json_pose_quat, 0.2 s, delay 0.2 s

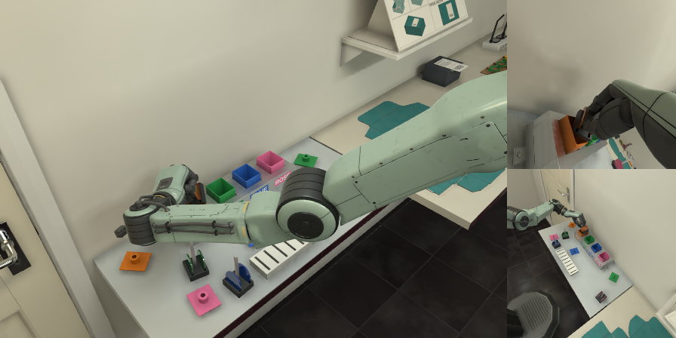R 742 132 129, 14 -59 -79, 67 -54 52, 0, tips 21 49 148, 30 63 149, 7 57 147, -14 50 73. Base. Camera 34 570 843, 57 -54 -62, -71 -70 -4
{"arm": {"position": [0.742, 0.132, 0.129], "rotation": [0.317, 0.875, 0.363, -0.053], "gripper": 0.000, "thumb": [0.021, 0.049, 0.148], "index": [0.030, 0.063, 0.149], "middle": [0.007, 0.057, 0.147], "ring": [-0.014, 0.050, 0.073]}, "base": [0.000, 0.000, 0.000]}

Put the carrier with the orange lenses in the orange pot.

{"arm": {"position": [0.744, 0.132, 0.145], "rotation": [0.314, 0.875, 0.365, -0.052], "thumb": [0.020, 0.050, 0.147], "index": [0.031, 0.063, 0.149], "middle": [0.008, 0.062, 0.149]}}
